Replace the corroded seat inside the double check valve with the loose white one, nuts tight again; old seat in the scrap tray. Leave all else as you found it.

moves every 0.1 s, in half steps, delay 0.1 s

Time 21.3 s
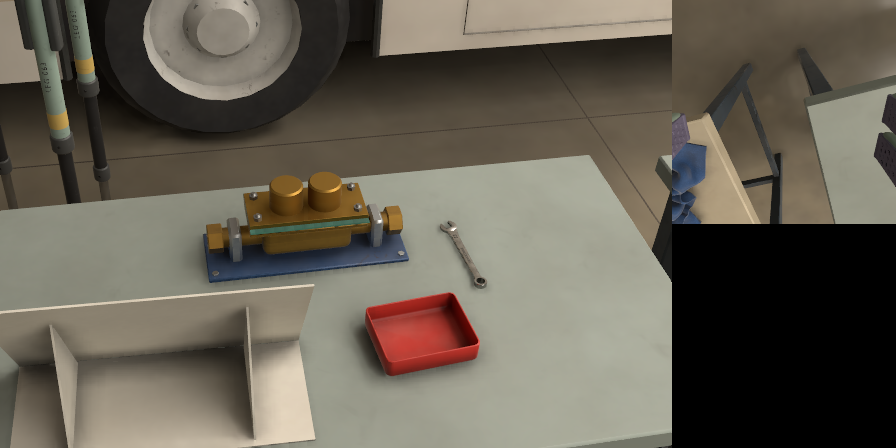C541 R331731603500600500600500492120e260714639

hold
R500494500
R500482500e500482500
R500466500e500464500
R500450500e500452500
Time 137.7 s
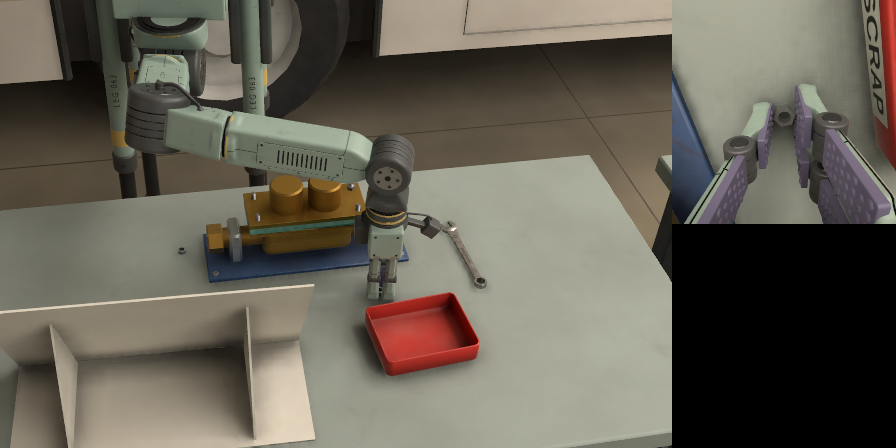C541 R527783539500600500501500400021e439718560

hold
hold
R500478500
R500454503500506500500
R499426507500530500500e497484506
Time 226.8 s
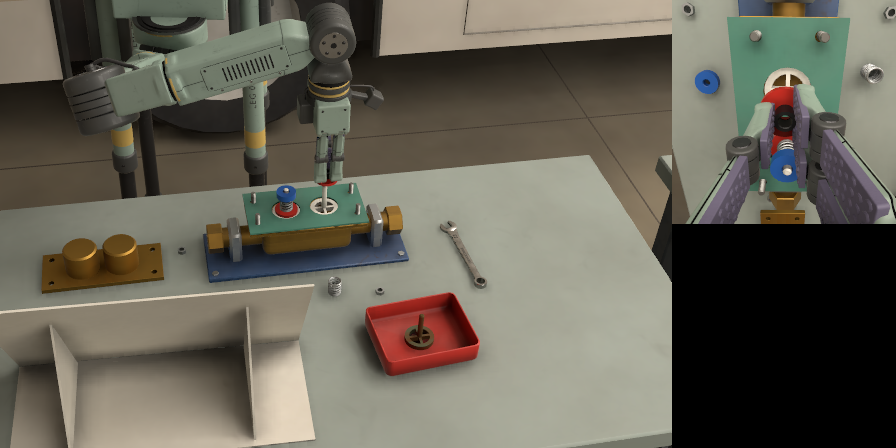C541 R503745567500600500520500402012e417712563

hold
hold
hold
R501508501
R501516501
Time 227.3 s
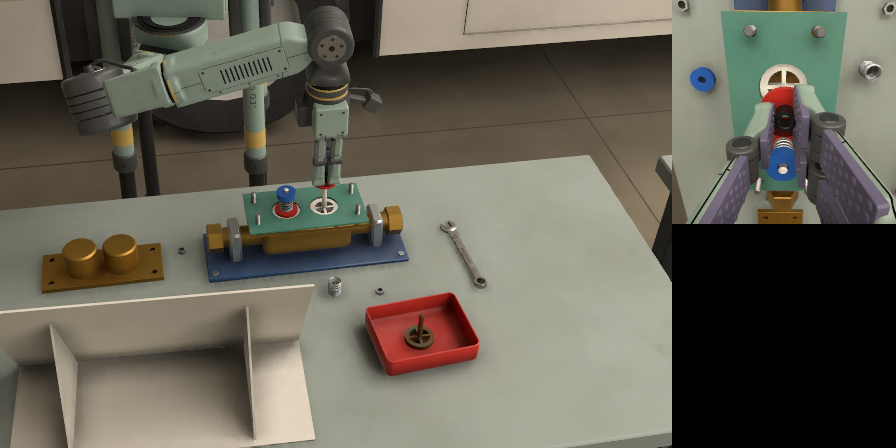C541 R503746566500600500520500402012e417713563

R501524501
R500530500
R500538500
R500544500
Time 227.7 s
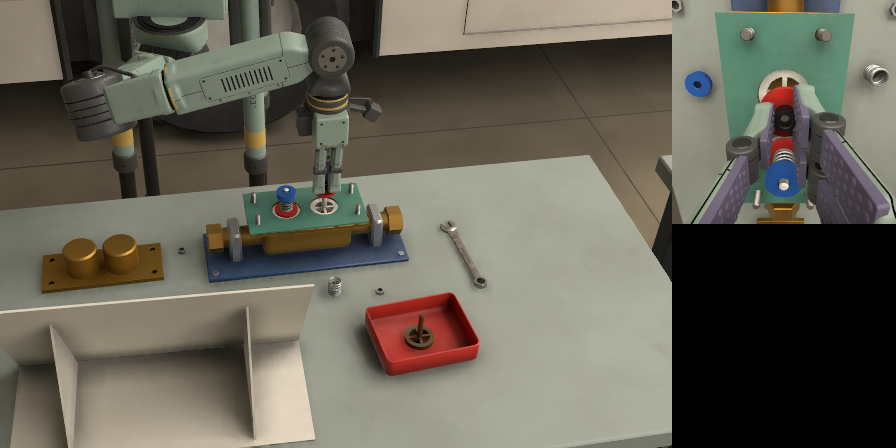C541 R503752566500600500520500402012e416716562

R500540500
R500532500
R500516500
hold
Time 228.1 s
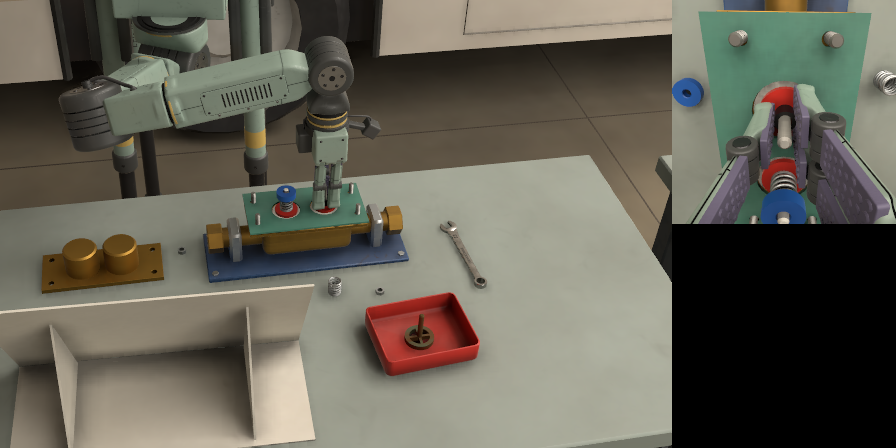C541 R503759566500600500520500402012e416719561

hold
R500500500500500500517
hold
hold
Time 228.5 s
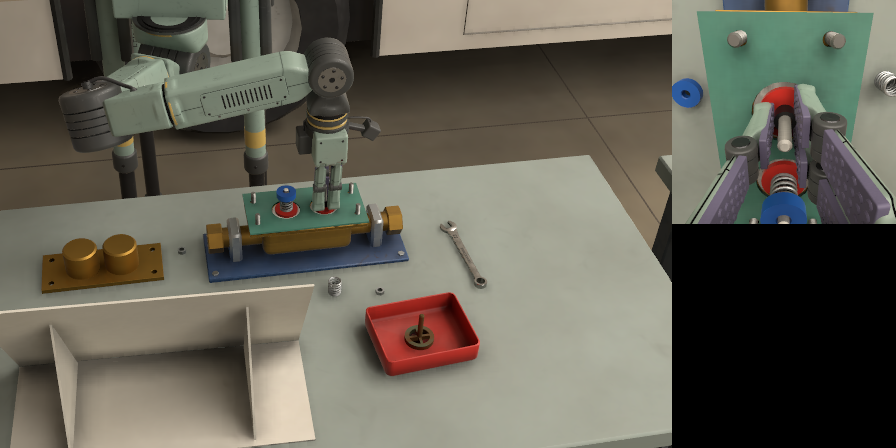C541 R503759566500600500520500402019e416719561

hold
hold
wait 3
R500488500
R500474500
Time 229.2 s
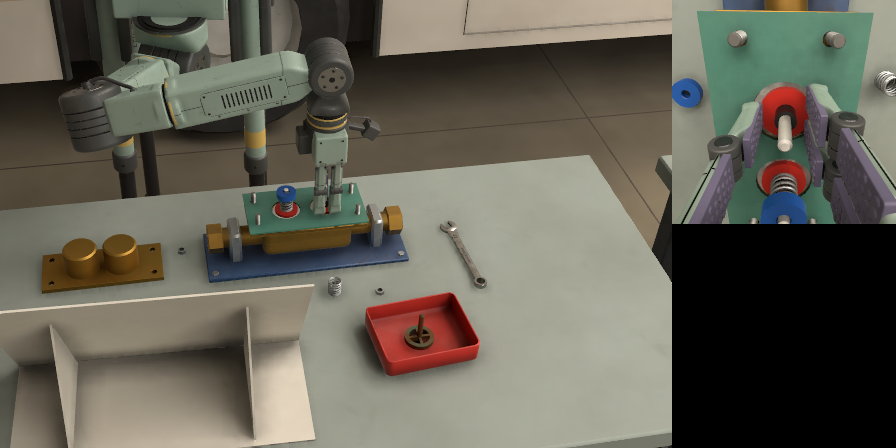C541 R503759566500600500520500402029e416718561

R501458501
R500450500
R501446496
R501454487
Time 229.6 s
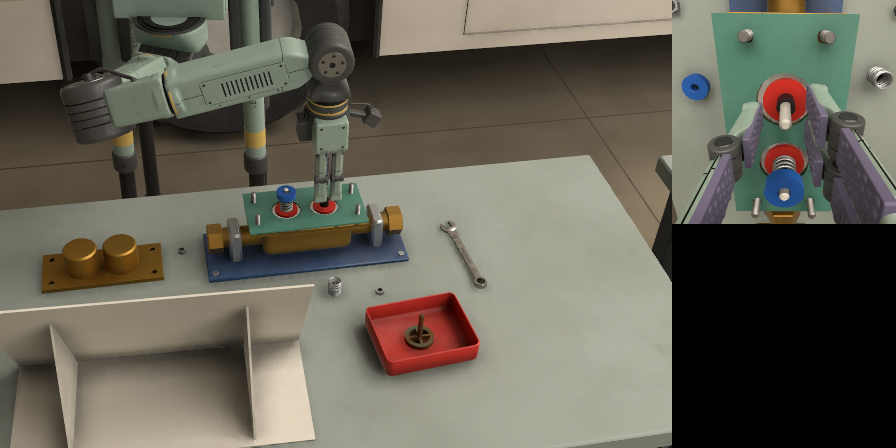C541 R503750566500600500520500402029e417714562

R505470469
R509488450500500500503
R512512431
R514534419500500500503
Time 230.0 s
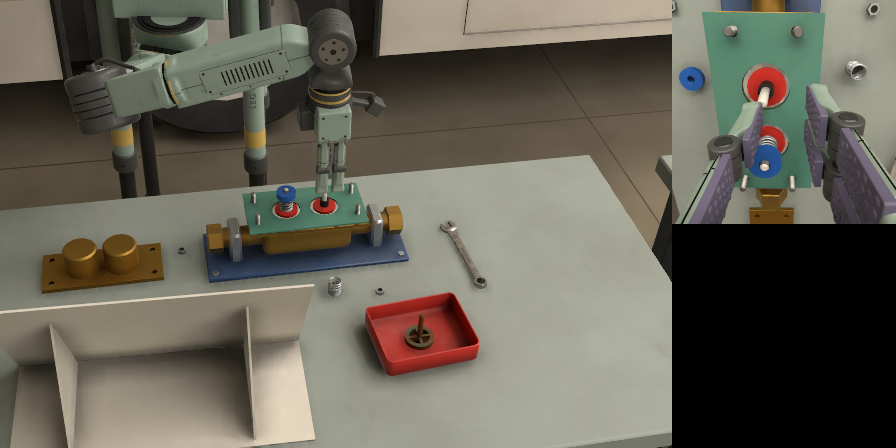C541 R505745559500600500520500402032e420713562

R514558416
R514576428
R509588445e500534489
R508592460e494522494
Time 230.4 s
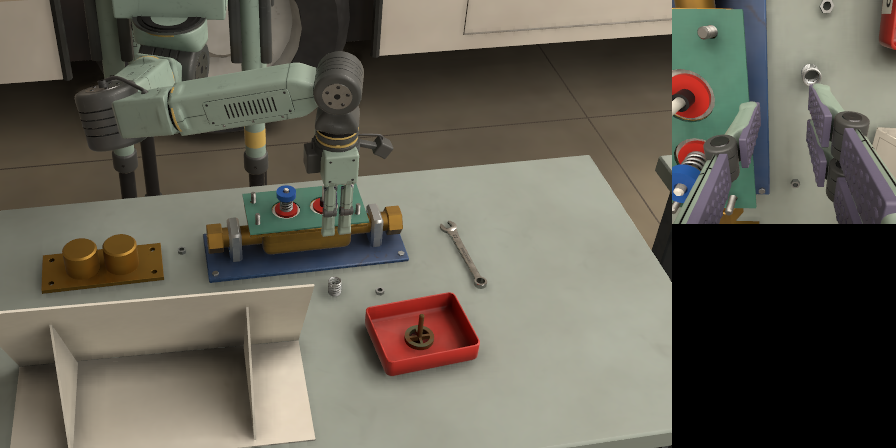C541 R507757543500600501520501402033e422720559

R504582476
R501562490
R500538497
R500516500
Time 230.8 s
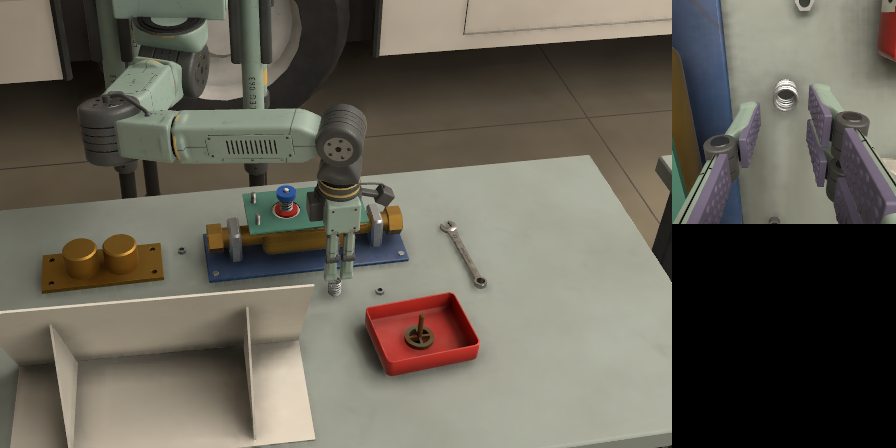C541 R508772539500600501520501402033e421724558

R500504500
hold
hold
hold
R501514501
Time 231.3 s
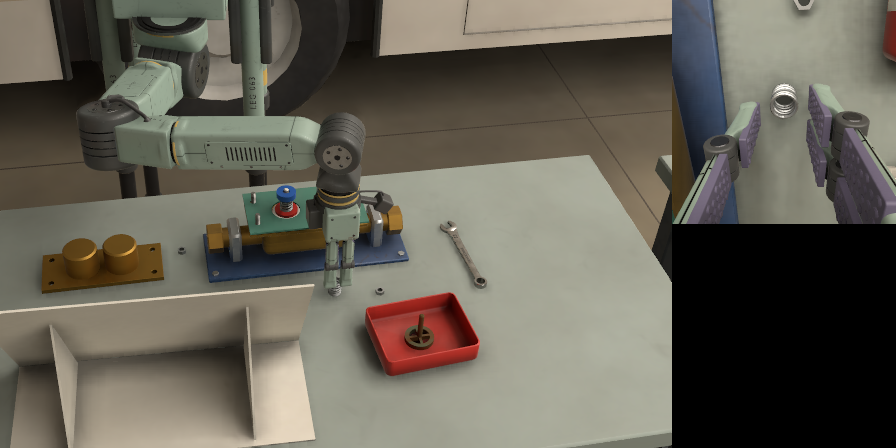C541 R508773539500600500520500402033e421725558

R504530501
R503538500
R501532499
R500518500
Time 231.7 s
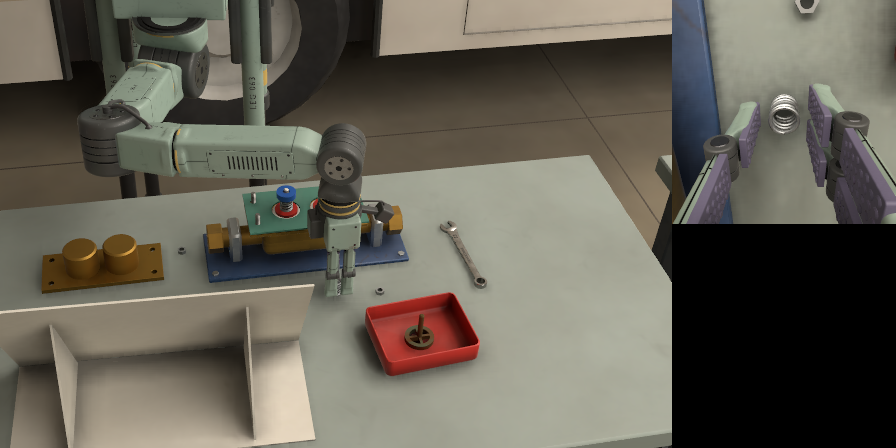C541 R509780539500600500520500402033e421728557

hold
hold
R500500500500500500480
hold
hold
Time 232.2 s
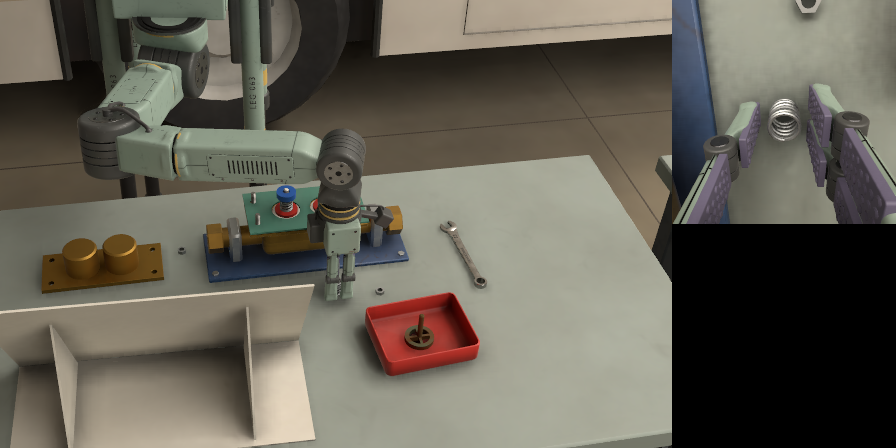C541 R509781539500600500520500402032e421728557

hold
hold
hold
hold
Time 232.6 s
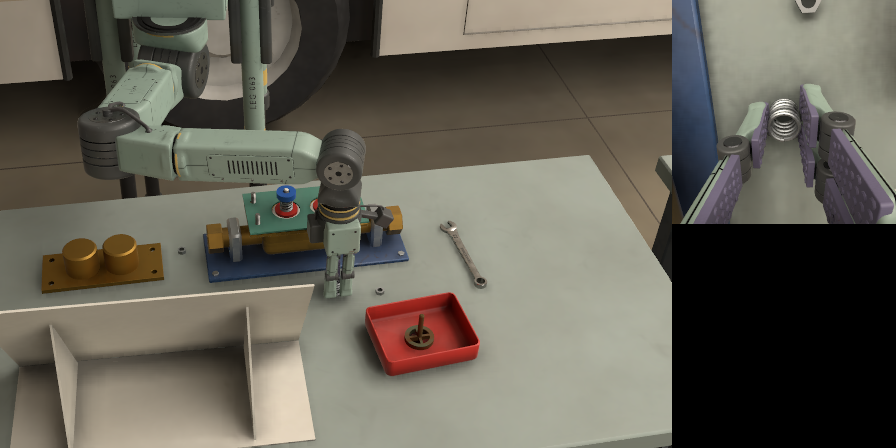C541 R509781539500600500520500402021e421728557

hold
R500498500500500500490
hold
hold
hold
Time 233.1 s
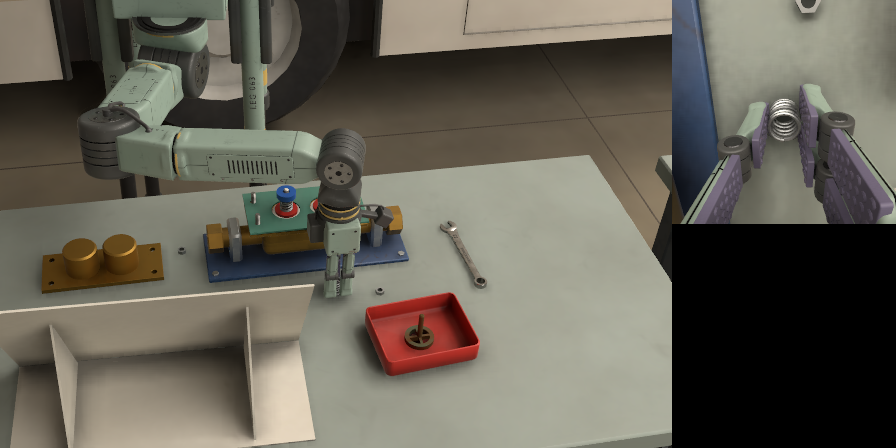C541 R509781539500600500520500402020e421728557

hold
hold
R499478501
R499450501
R499420507
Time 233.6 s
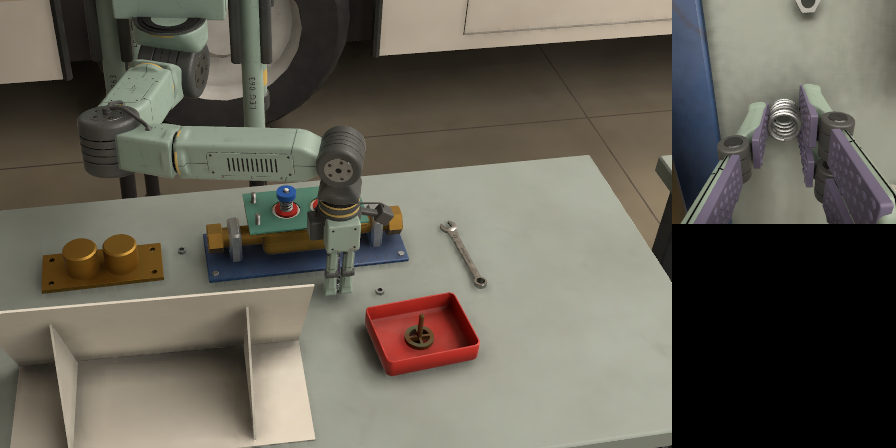C541 R508776539500600500520500402020e421726558

R497406514
R496400527
R492398540500500500500
R488408555
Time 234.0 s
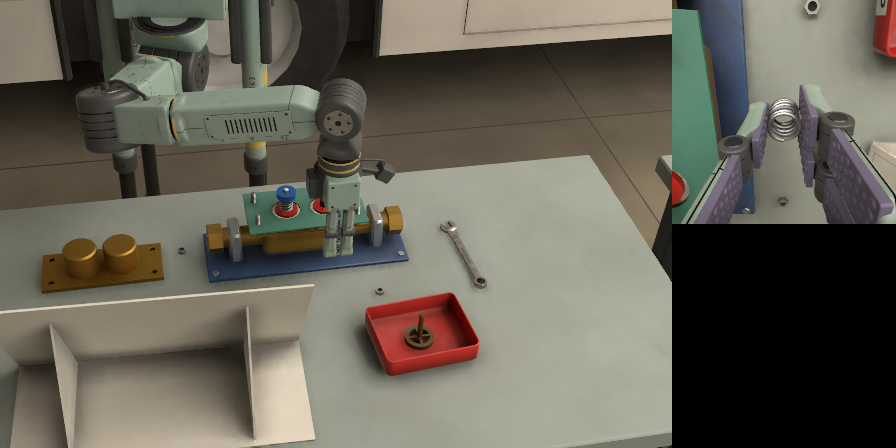C541 R508756544500600500520500402020e421715561

R486422570
R484444582
R484466585
R485494567
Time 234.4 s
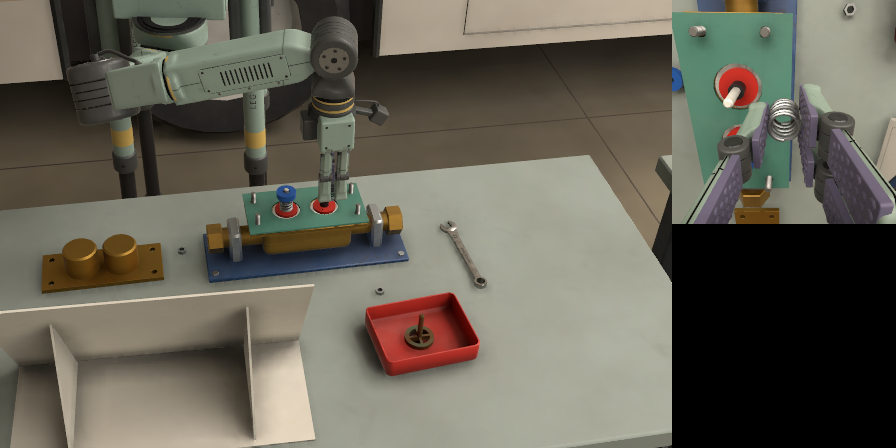C541 R504743560500600499520499402020e418708565

R491510544
R495514523
R499508510
R500502503
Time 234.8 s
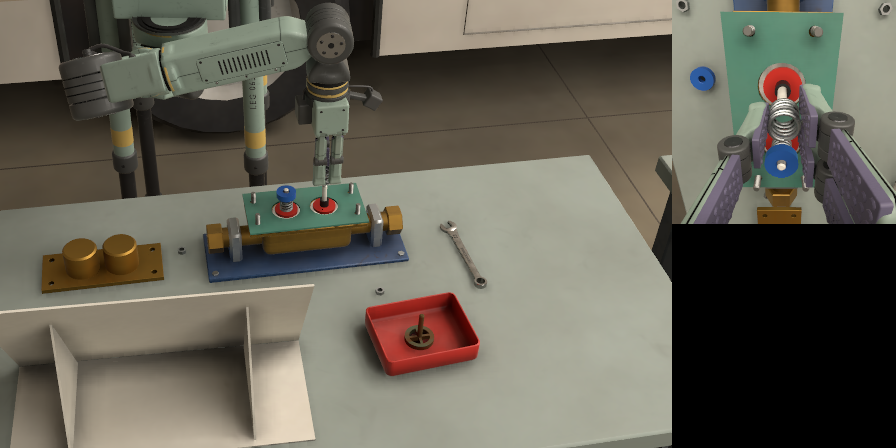C541 R503745566500600500520500402020e416708565

hold
hold
R503510500
R506522500
R504534499
